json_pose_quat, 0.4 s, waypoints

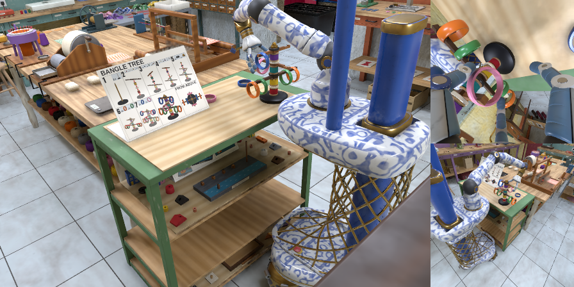R 502 -93 991, -54 6 -84, 33 -90 -28, 96, tips 0 -59 146, 53 31 147, -42 21 147. Base. Camera -625 1105 1560, 67 -53 -51, -65 -75 -7
{"arm": {"position": [0.502, -0.093, 0.991], "rotation": [0.092, -0.937, -0.202, 0.271], "gripper": 0.096, "thumb": [0.000, -0.059, 0.146], "index": [0.053, 0.031, 0.147], "middle": [-0.042, 0.021, 0.147]}, "base": [0.000, 0.000, 0.000]}

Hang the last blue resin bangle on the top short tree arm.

{"arm": {"position": [0.504, -0.094, 0.991], "gripper": 0.101, "thumb": [0.000, -0.058, 0.146], "index": [0.050, 0.029, 0.147], "middle": [-0.051, 0.028, 0.147]}}
